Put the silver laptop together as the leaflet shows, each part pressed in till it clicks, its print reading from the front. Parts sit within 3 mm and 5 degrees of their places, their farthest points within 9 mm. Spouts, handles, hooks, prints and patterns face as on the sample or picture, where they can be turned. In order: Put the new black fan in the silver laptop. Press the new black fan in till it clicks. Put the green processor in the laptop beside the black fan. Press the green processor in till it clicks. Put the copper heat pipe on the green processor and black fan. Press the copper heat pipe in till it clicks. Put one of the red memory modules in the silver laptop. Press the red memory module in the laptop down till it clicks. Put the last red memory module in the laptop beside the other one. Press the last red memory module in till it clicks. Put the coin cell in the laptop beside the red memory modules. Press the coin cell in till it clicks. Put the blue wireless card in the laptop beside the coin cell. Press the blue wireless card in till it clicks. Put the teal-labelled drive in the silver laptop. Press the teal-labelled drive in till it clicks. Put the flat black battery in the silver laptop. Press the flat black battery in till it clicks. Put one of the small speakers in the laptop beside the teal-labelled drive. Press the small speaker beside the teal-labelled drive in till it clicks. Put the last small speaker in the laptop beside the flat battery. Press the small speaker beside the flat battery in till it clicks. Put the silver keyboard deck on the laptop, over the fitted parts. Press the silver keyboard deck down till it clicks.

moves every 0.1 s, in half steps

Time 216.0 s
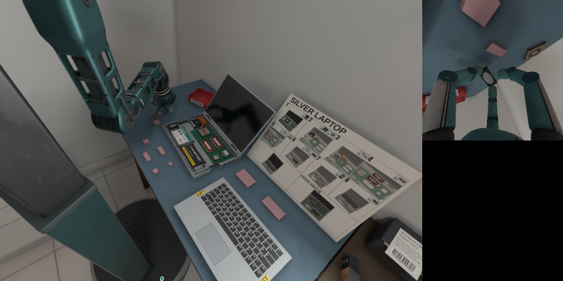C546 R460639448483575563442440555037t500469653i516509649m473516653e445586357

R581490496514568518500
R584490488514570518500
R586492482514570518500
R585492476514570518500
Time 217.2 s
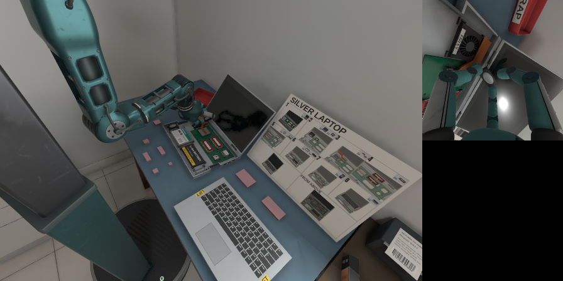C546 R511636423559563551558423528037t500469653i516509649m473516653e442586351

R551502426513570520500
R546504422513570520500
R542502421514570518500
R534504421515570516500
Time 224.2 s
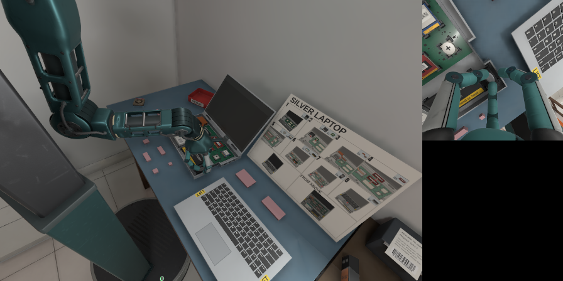C546 R508646360516596479449490415020t500483649i518510652m485509649e425584351

hold
hold
hold
hold
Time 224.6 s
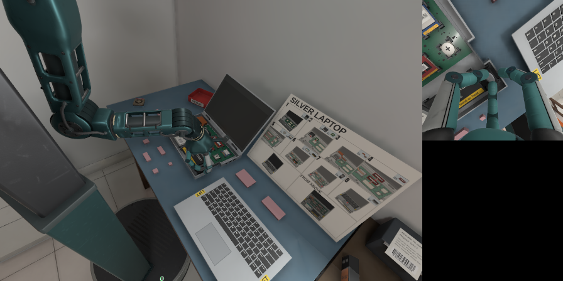C546 R508646361516596479449490415019t500483649i518510652m485508649e425584351

R489516494
R488502496t500496503i501501500m495503503
R490488497t500493503i503502500m493504503
R491476498t500493502i505503500m493504502
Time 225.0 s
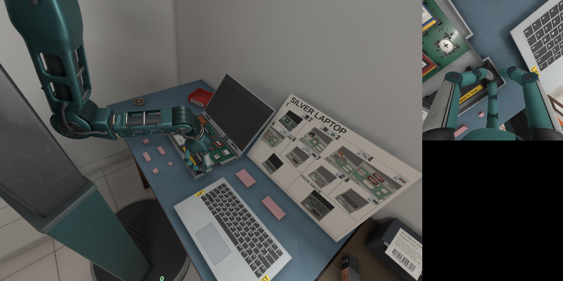C546 R507644360514597478449488415027t500478652i519511652m481511652e424584351

R496470499
R498474499t500497500
R502484501
R503492500
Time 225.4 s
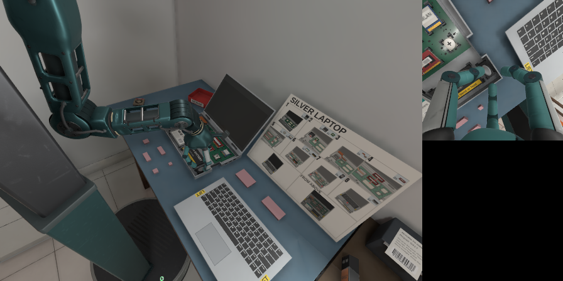C546 R507639360514596477449487415035t500474652i523513652m478513653e424584351

hold
R500498500
hold
hold
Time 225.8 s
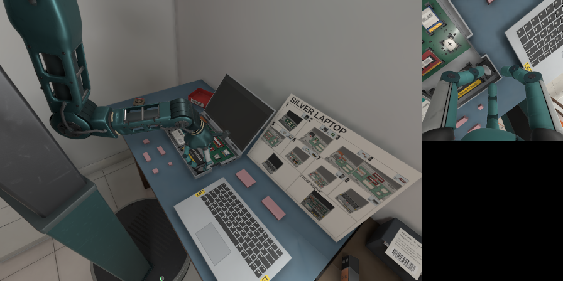C546 R507639360514596477449487415035t500474652i523513652m478513653e424584351

R526498482486480492500t500497500i502501500m497502500
R553494462470460483500t500492500i507504500m492504500
R570492450460450477500t500487500i512507500m488507500
R571490448455446476500t500483500i515509500m485509500
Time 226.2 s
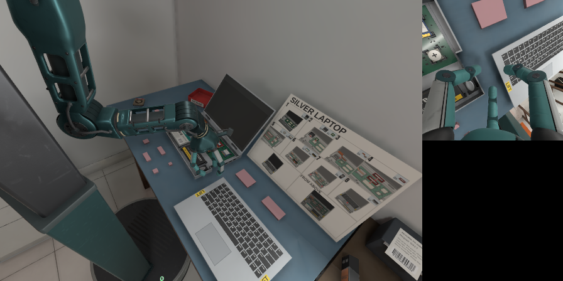C546 R518638352533587464471473408054t500464652i530518652m469518653e428584352

R573486452452444477500t500482500i516509500m484509500
R571484456450444480500t500482500i517510500m483510500
R566484462452444484500t500482500i517510500m483510500
R562486471452444487500t500482500i517510500m483510500
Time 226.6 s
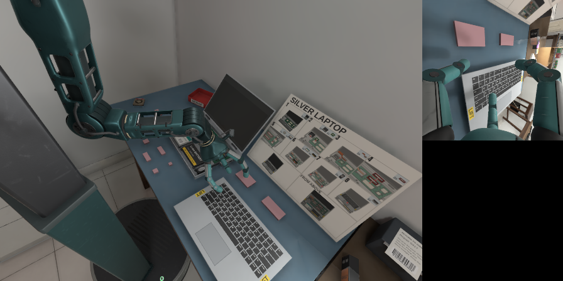C546 R533634343560567456502444417100t500441653i550529653m450529653e432585353

R556488479454444491500
R551492486456442495500
R544494491457442498500
R541496496458442499500
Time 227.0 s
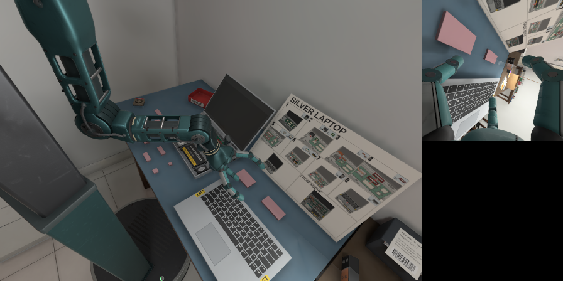C546 R544632340579551466528421446119t500432653i559534653m441534653e437586353

R540498500457440500500
R539498502456440502500
R538496503456440502500
R536494502456440502500
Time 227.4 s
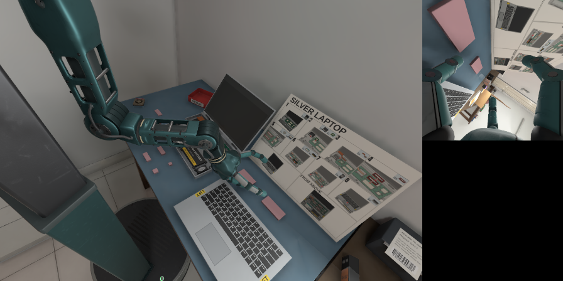C546 R552631341589545488544411489120t500432653i559534653m441534653e443586353

R531496498455440504500
R526498495454440505500
R522500491454440505500
R520498490455442504500
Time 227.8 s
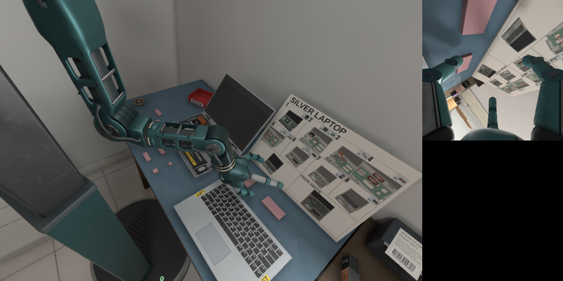C546 R558631340587548511541417538120t500432653i559534653m441534653e449586352

R518498486456444505500
R518496483455444506500
R514496475453446510500
R510498470453446512500
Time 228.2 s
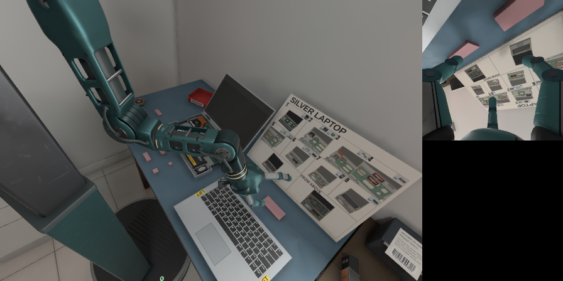C546 R561630336576559527522437575120t500432653i559534653m441534653e456585350

R503502462454448515500
R498504456454448518500
R490508447453450522500
R481510438451450526500
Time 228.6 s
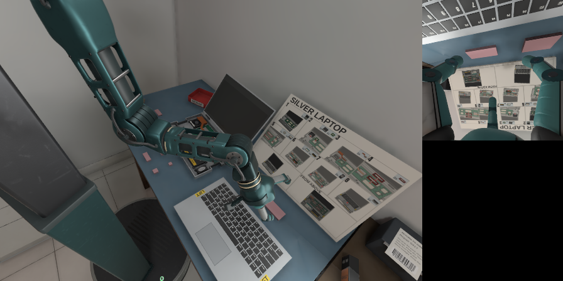C546 R559632326555578529496468595120t500432653i559534653m441534653e463584347

R474508431450450530500
R469506424452450534500
R463504422451450538500
R462502424453450540500
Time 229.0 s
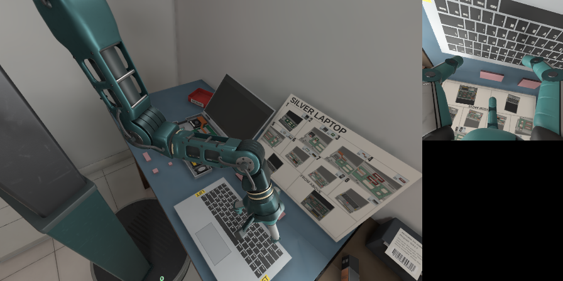C546 R551634310525596513465497594120t500432653i559534653m441534653e469582343

R463502430460450540500
R467502438467456538500
R479508462478472523500
R491516486
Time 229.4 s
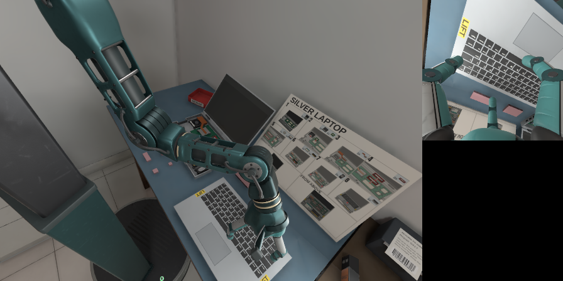C546 R545635299502600496442504582120t500432653i559534653m441534653e473580341

R497516500
R500510503
hold
hold
hold
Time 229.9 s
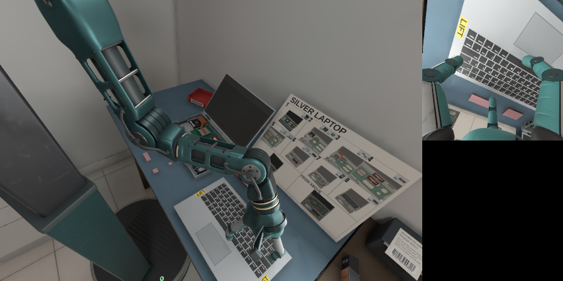C546 R545637299503600496442505582120t500432653i559534653m441534653e473580341

R500512500
R498522499
R498526499
R500522500
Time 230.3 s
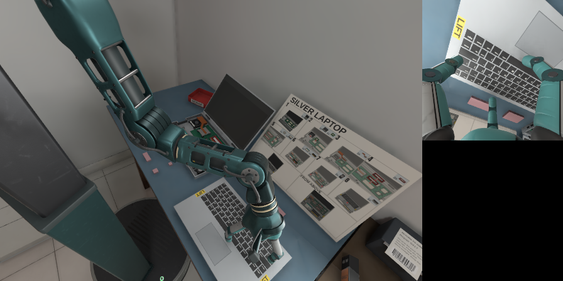C546 R545641299503600496442505582120t500432653i559534653m441534653e473580341

R502518501
R502514501
hold
hold
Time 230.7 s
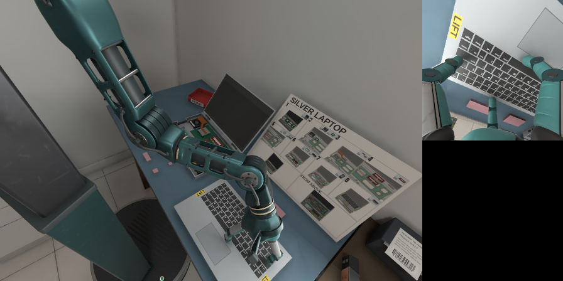C546 R545643299503600496442505582120t500432653i559534653m441534653e473580341

Rt500504500i498499500m502499500
Rt500510500i493496500m507496500
R498506499t500513500i490494500m510494500
Rt500509500i489494500m510494500
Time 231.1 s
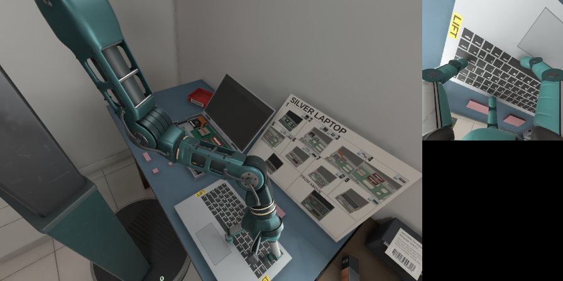C546 R545643299503600496442505582107t500443653i555532652m444532652e473580341

R497504500t500505500i489494500m511494500
Rt500502500i495497500m510494500
Rt500503500i499500500m501500500
Rt500493500i498499501m502499501
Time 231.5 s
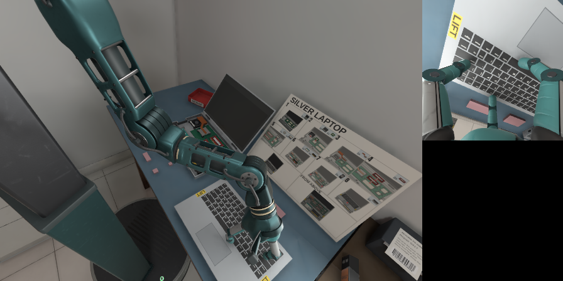C546 R545643299503600496442505582100t500446653i553530652m448530652e473580341

Rt500496500i493496501m507496501
Rt500501500i488493500m511493500
Rt500507500i485491500m514492500
hold
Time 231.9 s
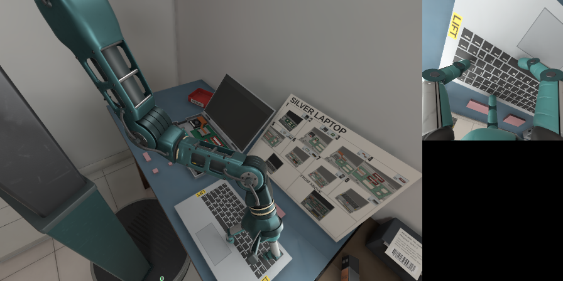C546 R545643299503600496442505582100t500446653i552530652m448530653e473580341

Rm515492500
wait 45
R499498502
R499490502
R500476500
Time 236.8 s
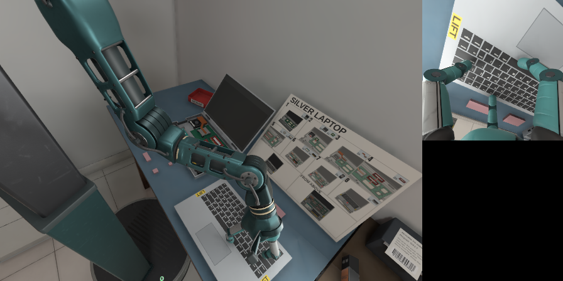C546 R545643299502600496443504582098t500448653i552530653m447530653e473580341

R500462503
R493464522
R488470546500502503500
R482480567502502504500
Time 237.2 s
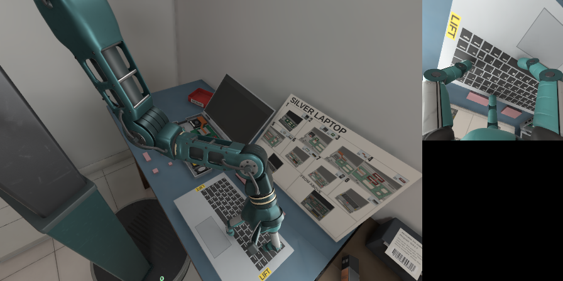C546 R544636303503600496443505582098t500448653i552530653m447530653e470581343

R483484580
R476492592500502503500
R476494599
R474496605502502501500
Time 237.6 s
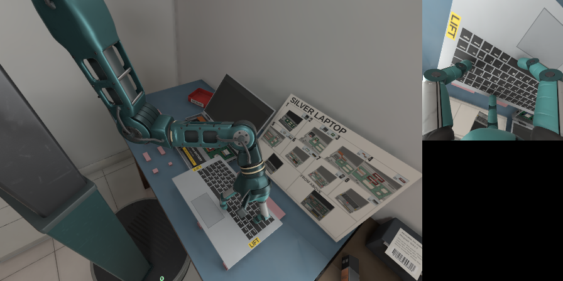C546 R540634322502600496444505583098t500448653i552530653m447530653e464584350

R472498607502504501500
R472500607
R471502608503502502500
R473502610503502502500
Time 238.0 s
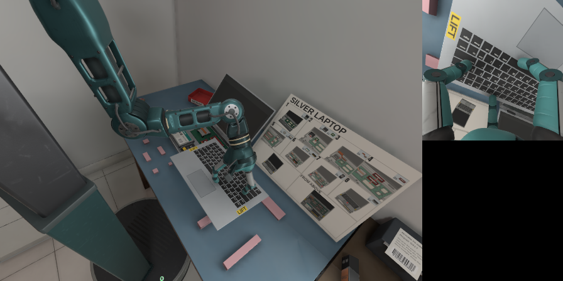C546 R534634345503600496446505584098t500448653i552530653m447530653e458585354

R471504608
R471502606502502501500
R469504604
R470504603502502504500
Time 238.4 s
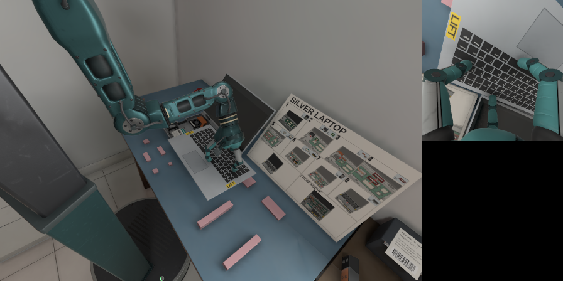C546 R528635367503600496447505585098t500448653i552530653m447530653e457585358

R471504596502502504500
R470504587
R470506577
R469506562
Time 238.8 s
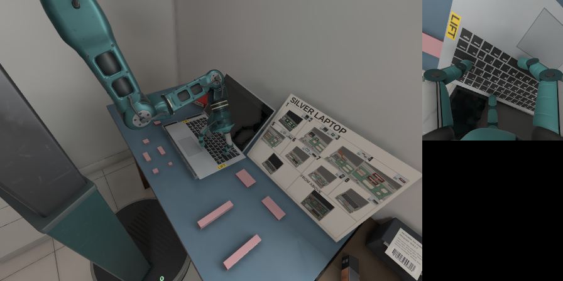C546 R522637385502600496448505585098t500448653i552530653m447530653e458584363

R472506547
R484510525
R494514508
R500514500
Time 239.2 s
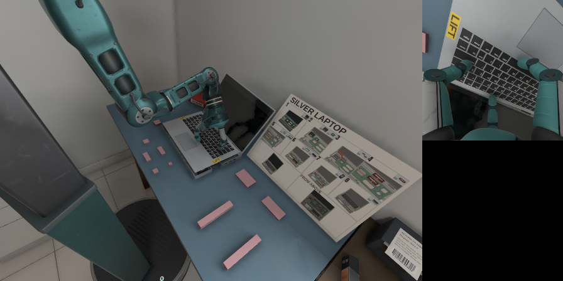C546 R518639392502600496448504585098t500448653i552530653m447530653e458584365

R500508500
R500502500
hold
hold
hold
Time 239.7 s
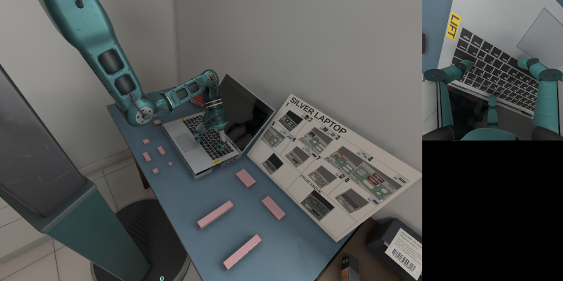C546 R518641392502600496448504585098t500448653i552530653m447530653e458584365

R500506500505498504500
R500512497508498506500
R500512497505500506500
R500508500
